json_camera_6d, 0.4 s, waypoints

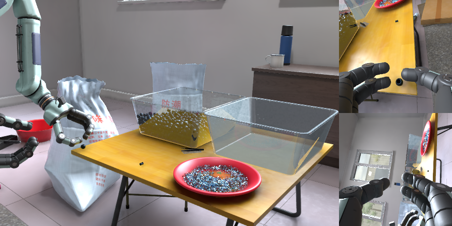R -370 58 870, 88 -27 39, 15 93 32, 23, tips 0 -23 176, 15 22 178, -15 22 178. L -306 93 1210, 72 69 -7, -49 45 -75, 20, tips 0 22 158, 15 -20 160, -15 -20 160. Camera 442, 1 -97 -25
{"right": {"position": [-0.370, 0.058, 0.870], "rotation": [0.448, 0.228, -0.864, 0.147, 0.935, 0.323], "gripper": 0.023, "thumb": [0.000, -0.023, 0.176], "index": [0.015, 0.022, 0.178], "middle": [-0.015, 0.022, 0.178]}, "left": {"position": [-0.306, 0.093, 1.210], "rotation": [0.483, -0.571, -0.663, -0.494, 0.447, -0.746], "gripper": 0.020, "thumb": [0.000, 0.022, 0.158], "index": [0.015, -0.020, 0.160], "middle": [-0.015, -0.020, 0.160]}}

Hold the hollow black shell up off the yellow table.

{"right": {"position": [-0.370, 0.058, 0.870], "rotation": [0.448, 0.228, -0.864, 0.147, 0.935, 0.323], "gripper": 0.024, "thumb": [0.000, -0.024, 0.176], "index": [0.015, 0.022, 0.178], "middle": [-0.015, 0.022, 0.178]}, "left": {"position": [-0.305, 0.122, 1.216], "rotation": [0.487, -0.572, -0.659, -0.487, 0.448, -0.749], "gripper": 0.020, "thumb": [0.000, 0.022, 0.158], "index": [0.015, -0.020, 0.160], "middle": [-0.015, -0.020, 0.160]}}
